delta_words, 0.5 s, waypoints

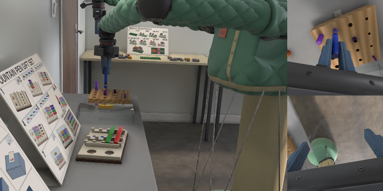R -248 117 1819, 0 100 0, -8 0 100, 110. L -161 281 1499, 0 100 0, 86 0 -50, 14. Camera 422, 1 25 97, 100 -5 0

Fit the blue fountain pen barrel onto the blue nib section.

R right 0 L down 6 near 1 cw 64 close 14
